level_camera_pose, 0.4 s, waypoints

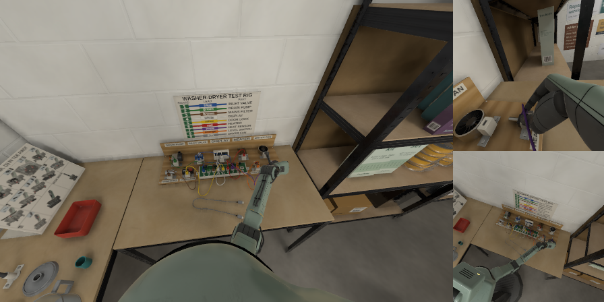R 328 781 640, -4 71 70, 100 1 4, 1, tips 20 42 148, 21 71 149, 8 54 76, -14 52 67. Base. Head -17 46. Camera 1667, 0 72 70, 100 0 0
R582695410496571570600501504001t500500500i500500500m500500500r500500500 B500500500 E500500

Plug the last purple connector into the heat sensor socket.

R581698410499570571600496505000t501521492i504480492r500499500
